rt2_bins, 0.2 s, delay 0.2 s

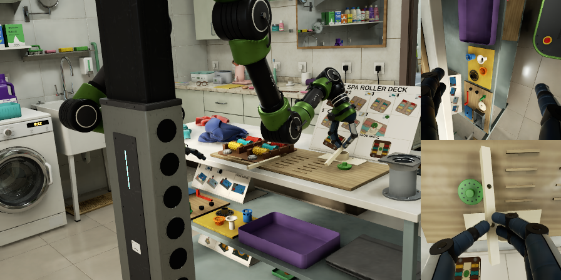R 588 -189 87, -1 4 -100, -6 100 4, 4, tips 0 -10 143, 12 10 146, -12 13 147. L 200 220 7, 53 0 -85, -85 0 -53, 126, tips 0 75 145, 12 -74 147, -12 -74 147. Base. Camera -765 -1074 509, 62 75 -24, 76 -65 -7

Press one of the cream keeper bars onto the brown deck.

0 133 156 128 129 128 131 255 128 128 128 128 128 128 128 128 128 128 128 128 128 128 128 0 128 128 128 128 128 128 128 128 128 128 128 128
